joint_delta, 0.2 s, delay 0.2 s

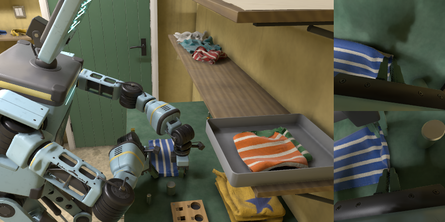R joints 78 24 -88 113 -151 85 92, 450 -38 819, 48 8 -87, -3 -99 -10, 5. L joints 97 -10 -99 42 -97 78 51, 561 -40 815, 0 6 -100, -4 -100 -6, 9. Torso joints 451. Base. Camera 407 -930 1600, 9 88 -47, 99 -10 0

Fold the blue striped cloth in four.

R505495502500508512497502 L504509503517501500511496 B500500500
